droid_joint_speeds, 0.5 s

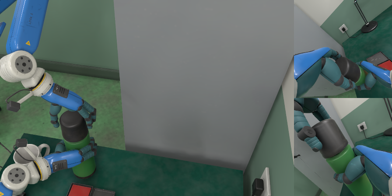R joints 16 63 -50 137 -13 -29 145, 444 -43 136, 17 94 -31, 98 -18 0, 50, tips 17 17 123, 21 82 124, 4 83 125. L joints 125 36 -98 121 80 -71 116, 443 -65 240, 0 0 -100, -100 -3 0, 79, tips 15 0 125, 22 -94 125, 4 -94 126. Torso joints 542. Camera 659 -627 909, -1 71 -71, 100 2 0

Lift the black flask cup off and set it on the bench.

[-0.01, 0.00, 0.01, 0.00, 0.00, 0.01, 0.00, 0.63, -0.003, 0.000, 0.000, 0.000, 0.000, 0.000, 0.000, 0.000, 0.000, -0.30, 0.46, 0.00, 0.00, 0.20, 1.07, -2.17, 0.18, 0.000, 0.000, 0.000, 0.000, 0.000, 0.000, 0.000, 0.000, 0.000, 0.001]
